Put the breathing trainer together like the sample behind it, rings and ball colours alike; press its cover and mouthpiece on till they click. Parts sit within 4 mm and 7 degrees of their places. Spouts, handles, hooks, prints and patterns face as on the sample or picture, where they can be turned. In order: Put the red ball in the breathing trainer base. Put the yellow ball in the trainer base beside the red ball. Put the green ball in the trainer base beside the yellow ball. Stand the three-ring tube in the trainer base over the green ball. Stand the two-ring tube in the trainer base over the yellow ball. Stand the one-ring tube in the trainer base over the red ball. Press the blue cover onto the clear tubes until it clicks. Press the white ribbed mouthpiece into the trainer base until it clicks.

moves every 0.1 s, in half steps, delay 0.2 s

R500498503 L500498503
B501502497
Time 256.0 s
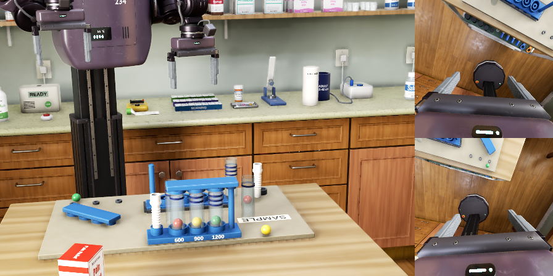C515 R410546609500600500411500455110e340461636 L491566632500600500411500455110e529483694

B504506488
B508513476
B512520464
B515525454
B519529445
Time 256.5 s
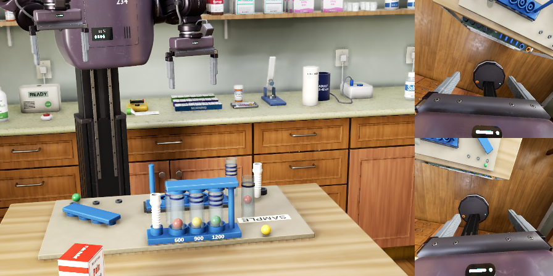C515 R408546608500600500408500461110e341461640 L490566626500600500408500461110e533483686

B522533438
B523536432
L499500501 B525539427
B526540425
B527540425
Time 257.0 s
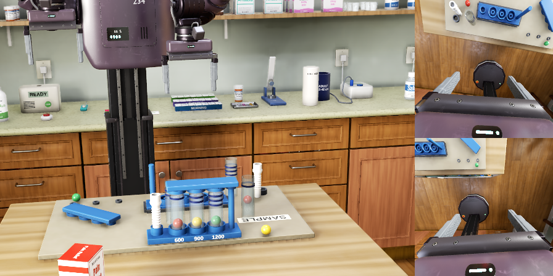C515 R404546609500600500401500485110e345461656 L488566606500600500401500485110e543483653

B526538426
B525537429
R497500503 B522534434
B520531441
B517527449
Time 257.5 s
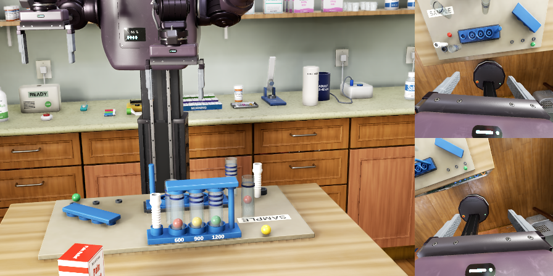C515 R399546610500600500401500513110e355461672 L479567585500600500401500513110e544483615

B513522459
B510516470
B506510482
B502504493
hold
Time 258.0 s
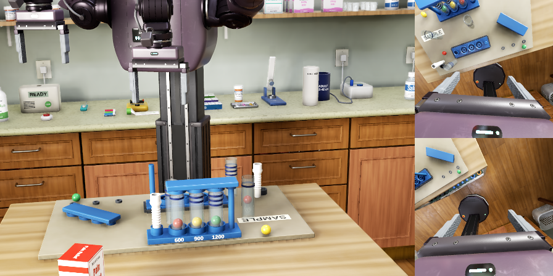C515 R396546612500600500404500526110e361461679 L472567575500600500404500526110e541483597

hold
L517514498500500500460e508498503
L539534489500498500460e522500507
L559550484500496500460e535514506
L572560481500494500460e547528504
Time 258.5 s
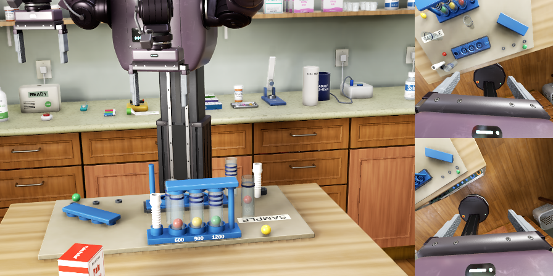C515 R396546613500600500404500527110e362461680 L475570575500600500404500526108e543483597

L577564481500494500460e551534505
L576564485499494501460e552544507
L574564484499492501465
L573564482500492500500
L575564481499494499500
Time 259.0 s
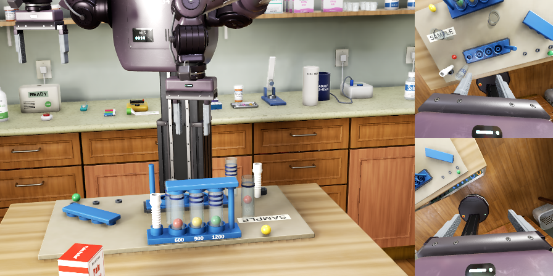C515 R396546612500600500404500527110e362461680 L495588569499600500402499520040e558493599

L573564482499494499500
L573564482500492500500e538550515
L572562484500494500500e536552516
L562550487499496499500
L544536489
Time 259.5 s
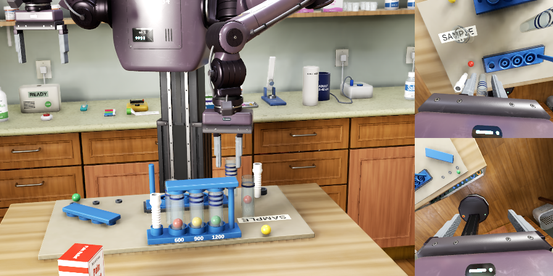C515 R396546612500600500404500527110e362461680 L515606563500600501401500514034e569505603

L523518495
hold
hold
L497498503
hold
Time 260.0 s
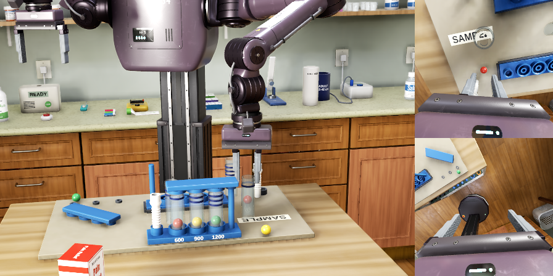C515 R396546612500600500404500527110e362461680 L522611562500600500401500513034e571507605

hold
hold
L497496503
hold
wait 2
L501522501501498501500e499520496
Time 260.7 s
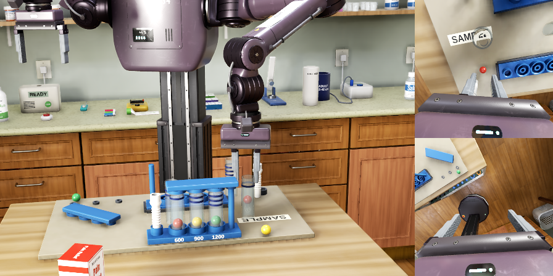C515 R396546612500600500404500527110e362461680 L521611562500600500401500513034e571507605

L503546500e496540493
L504554502e495534491
L501544501e491522490
L500524503e492506491
hold
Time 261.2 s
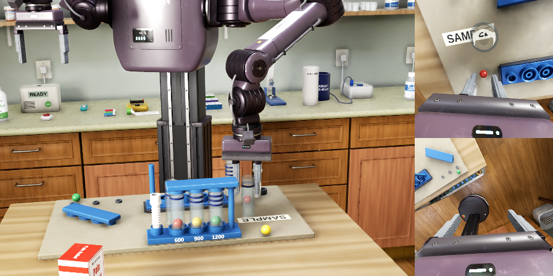C515 R396546612500600500404500527110e362461680 L522620561500600501401500513034e570514603

hold
L499498501499500501483
L500498500
hold
hold
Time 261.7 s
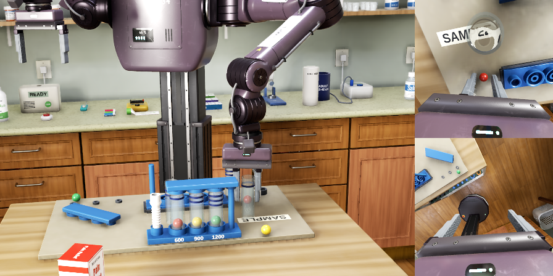C515 R396546612500600500404500527110e362461680 L522623561499600500401499513034e570514603

hold
hold
L498494504
L493476504499504499500
L484460501499510499500
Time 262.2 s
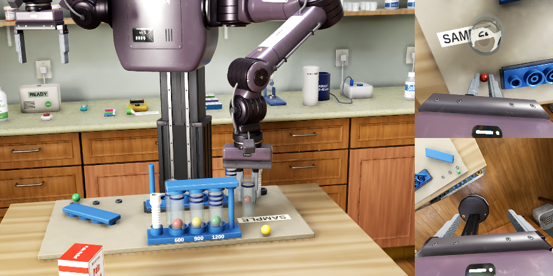C515 R396546612500600500404500527110e362461680 L522622561499600500401499513019e570514603

L466458501500522500500
L448462502500532500500
L439470504501536499500
L435478502501536499500
L432482502500536500500e451484469
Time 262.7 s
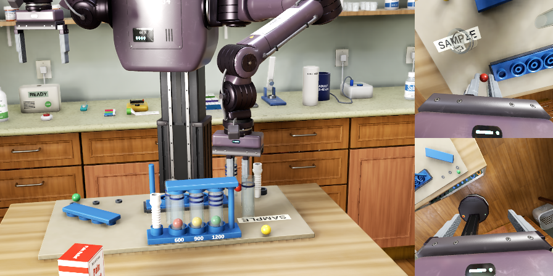C515 R396546612500600500404500527110e362461680 L513613561499600500405499531019e565510600

L435486502500534500500
L445496504500528500500
L456506505500518500500
L476506503499510501500
hold
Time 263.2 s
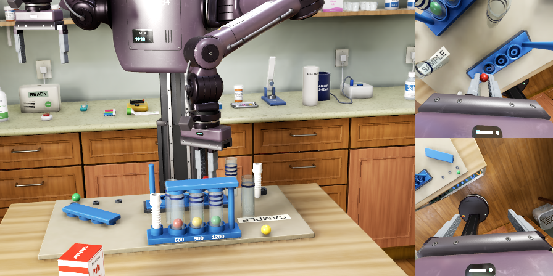C515 R396546612500600500404500527110e362462680 L496611562500600500419500558019e553508593

hold
hold
hold
hold
L501512501
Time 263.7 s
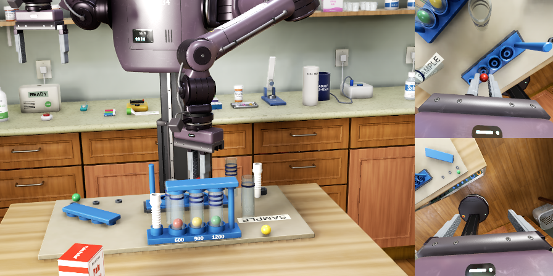C515 R396546612500600500404500527110e362462680 L494611562499600500421500561019e553508593

L504526502
L504528502
L501522501500500500515
L500512503
hold
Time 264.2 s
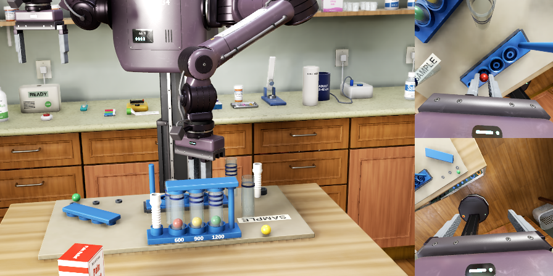C515 R396546612500600500404500527110e362462680 L494617562500600500420500561019e552511592

hold
hold
hold
L501494501
L501472501
L504446499500504500500
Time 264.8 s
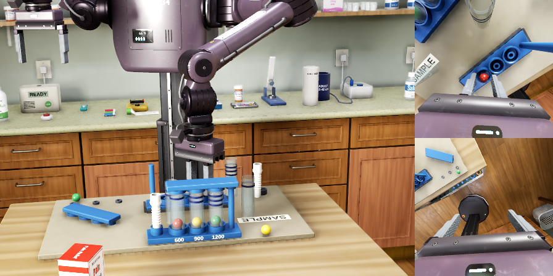C515 R396546612500600500404500527110e362462680 L494617562500600500420500561034e552511592

L518426490499514501500e521458514
L535418479497524503500
L556436463496530504500
L572462451496532504500
L577478439498532504500
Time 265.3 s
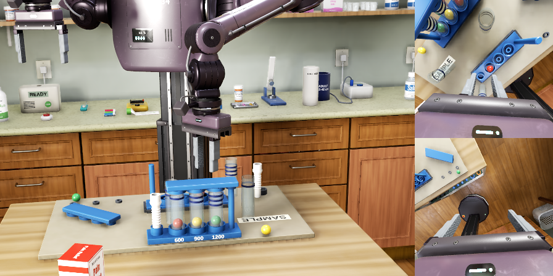C515 R396546612500600500404500527110e362461680 L502599556497600498431500573034e560503598

L576484429498534504500
L565488420496534504500e489492494
L554490413496534504500
L541494411496534504500e456514470
L534508415496532504500e442524463
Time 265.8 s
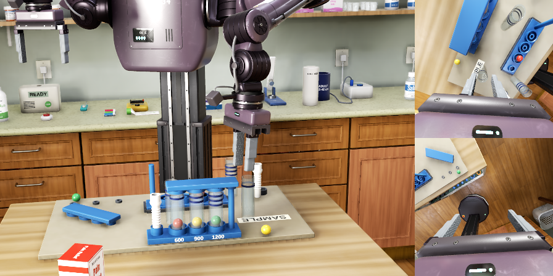C515 R396546612500600500404500527110e362461680 L521595535492600497458499591034e561501599

L525540432497532506500e435540461
L518564449497530506500e438558464
L511572474499522501500
L503562492497512500500
L499534501
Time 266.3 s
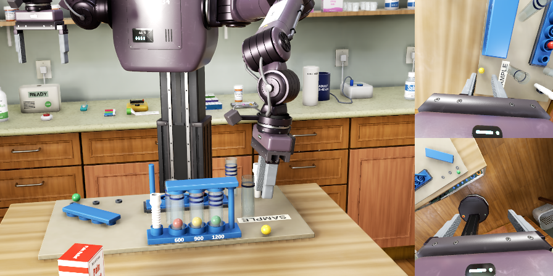C515 R396546612500600500404500527110e362461680 L527607518487599499484499599034e547512590

L500508506
L500496506500500500500
hold
hold
L501524504
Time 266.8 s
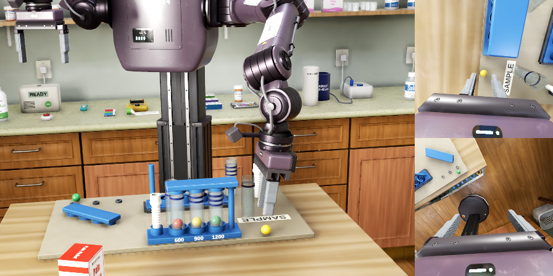C515 R396546612500600500404500527110e362461680 L527612518487599499486499599034e546515590

L504548504499500501500
L503552506
L501540504
L498522504
hold
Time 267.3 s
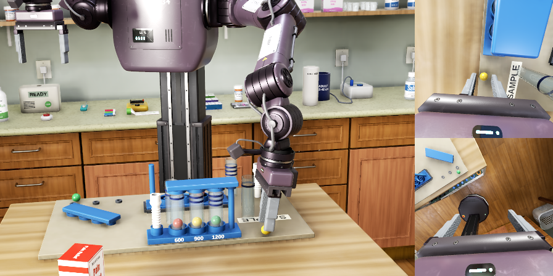C515 R396546612500600500404500527110e362461680 L528622518486599498486500599034e544521589

hold
L500498503500500500483
L500498503
hold
hold
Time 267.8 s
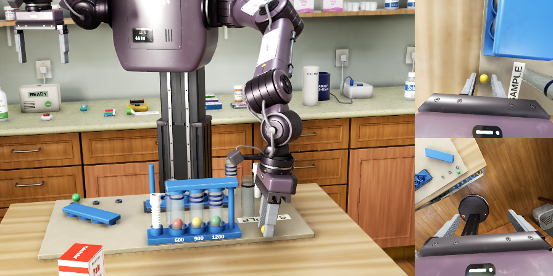C515 R396546612500600500404500527110e362461680 L528623518486599499486500599034e543522589

hold
hold
L500492506
L500470506
L500442503499502499500
L498416507500508497500
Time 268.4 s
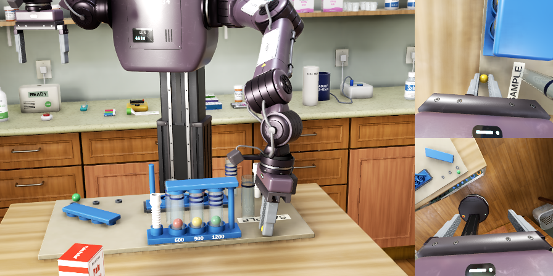C515 R396546612500600500404500527110e362461680 L528622518486599499486500599019e544520589

L496400514502514496500
L489402526500518494500
L480416540500518494500
L469446558502518496500
L460474572502516496500
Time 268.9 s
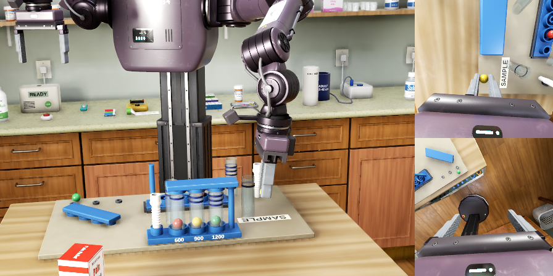C515 R396546612500600500404500527110e362461680 L526599521489599499498501600019e552505593

L451496583500518494500
L441510586499520496500
L431518582499520496500
L423518575500520494500
L415518567500520494500
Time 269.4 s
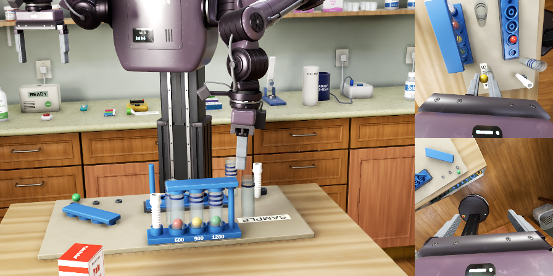C515 R396546612500600500404500527110e362461680 L513595542494600500515501599019e560503598

L411520557499520496500
L415532550500520497500e441510470
L426544543500518497500e439512472
L450554529500512497500
L474552516
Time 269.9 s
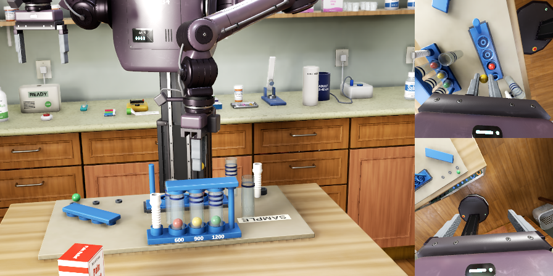C515 R396546612500600500404500527110e362461680 L490603557499600500534500594019e548505591

L493530507
L500508503499500501500
hold
hold
hold
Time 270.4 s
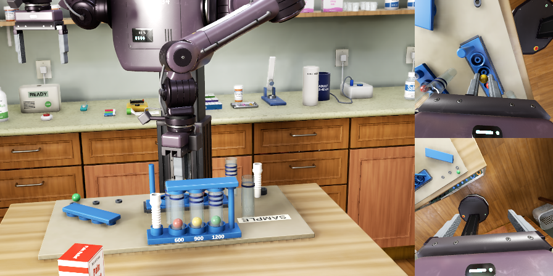C515 R396546612500600500404500527110e362461680 L485612560500600500537500593019e544509589

hold
L501514501
L501526501
L503528503
L501522501500500500515
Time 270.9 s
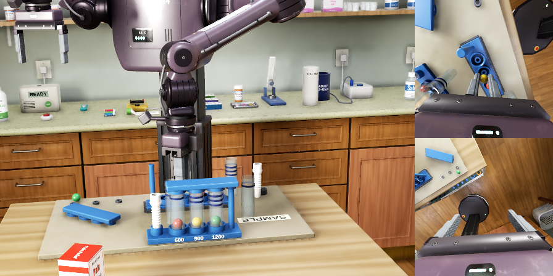C515 R396546612500600500404500527110e362461680 L485613560500600500537500593019e544509589

hold
hold
L501498501
hold
hold
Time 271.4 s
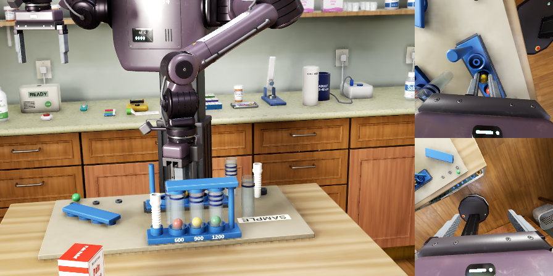C515 R396546612500600500404500527110e362461680 L485618560500600500537500593023e543512589

L500494503
L497474506500502500500
L492454512500506500500
L478456536500516500500
L463468558500526500500e480478496
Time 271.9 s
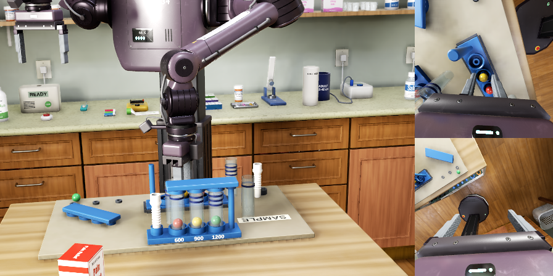C515 R396546612500600500404500527110e362461680 L484614561500600500538500592034e544510589

L450484564500534500500
L442496558500536500500
L431504543500538500500
L424504526500538500500
L420504513500538500500
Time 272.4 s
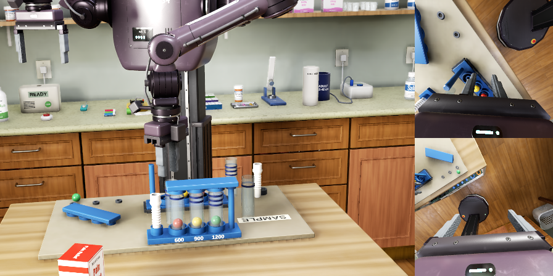C515 R396546612500600500404500527110e362461679 L472609575500600500563500578034e535507587

L419504503500538500500e415498496
L420502495500536500500
L420502489499536501500
L420502489499538501500
L421504488500538500500
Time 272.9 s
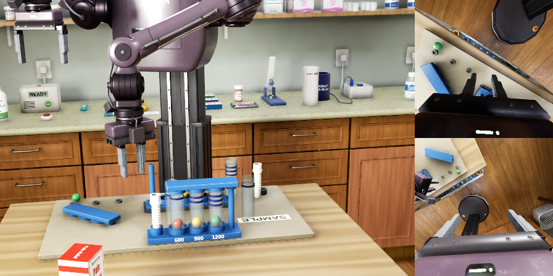C515 R396546612500600500404500527110e362461680 L449610576500600500586499550034e512507587

L420504486500536500500
L420502486499534501500
L428500487499526501500
L440500490499516501500
L466500496499508501500
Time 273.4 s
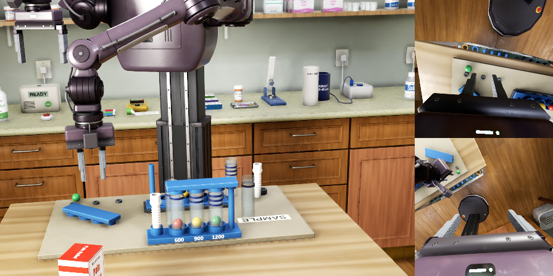C515 R396546612500600500404500527110e362461680 L426612572500600500598499518034e488510594

hold
hold
hold
hold
hold
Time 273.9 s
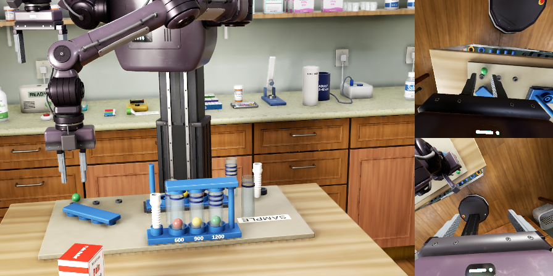C515 R396546612500600500404500527110e362461680 L420612571500600500599500513034e484511596

hold
L506498503
hold
hold
hold
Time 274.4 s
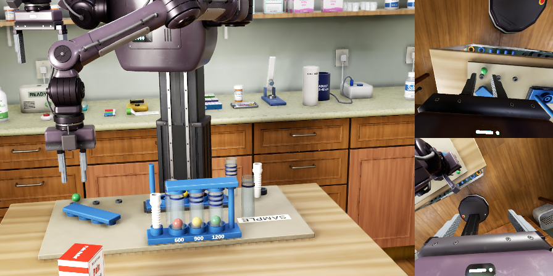C515 R396546612500600500404500527110e362461680 L420612571500600500599500513034e484511596

hold
L501524501
L501548501
L503552503501500501500
L503542503
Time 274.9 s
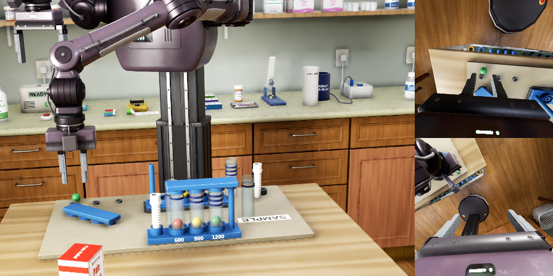C515 R396546612500600500404500527110e362461680 L420616571500600500599500513034e483515596

L504522502
L504506502
L503498500500498500500
L503498503500498500483
L503498503500500500500
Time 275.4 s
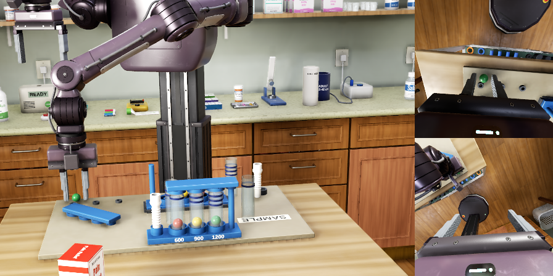C515 R396546612500600500404500527110e362461680 L420623571500600500599500513034e482519597

hold
hold
hold
hold
L504494502
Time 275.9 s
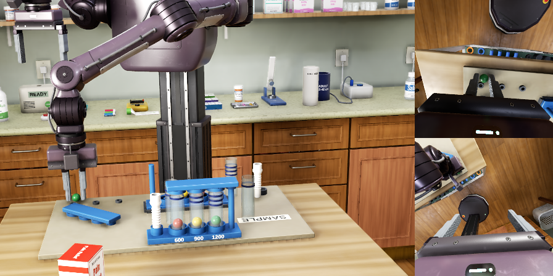C515 R396546612500600500404500527110e362461680 L420623571500600500599500514019e482519597

L511474501
L520452498500496500500
L543438494501484501500
L566432489503474500500
L576432485503468500500
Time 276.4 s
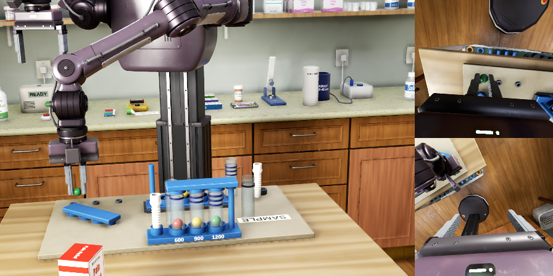C515 R396546612500600500404500527110e362461680 L422616570500600500599500516019e489513593

L577440487504466502500
L578444488504466502500
L580444487504466502500
L579442485504464502500e578468497
L579444485504464502500e571464503
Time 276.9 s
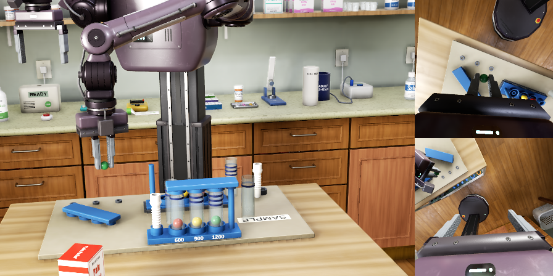C515 R396546612500600500404500527110e362461680 L441601567498600503590501543019e508505588

L581448486503466500500e572468508
L581454486503466500500e569466513
L577474487504468502500e564476514
L571500487503470503500e559498511
L556532490501472501500
